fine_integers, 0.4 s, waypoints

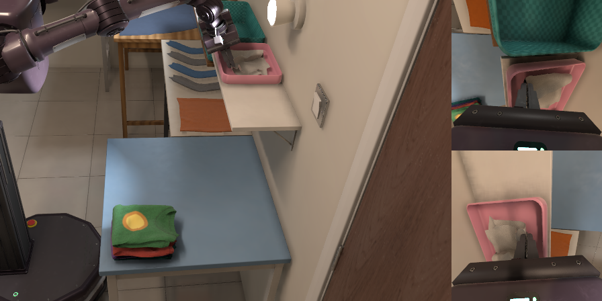R 728 13 435, 40 4 -91, -91 0 -41, 2. L 726 118 436, 40 -21 -89, 91 0 41, 2. Base. Camera 440 -1365 1203, 17 76 -63, 99 -14 9
72783,1304,43538,-19791,19681,-3727,213,72584,11817,43599,19485,18567,1998,184,0,0,0

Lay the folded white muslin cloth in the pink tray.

72337,1354,42953,-20023,19879,-3402,331,72221,11890,43186,19625,18774,1698,289,-1,-7,0
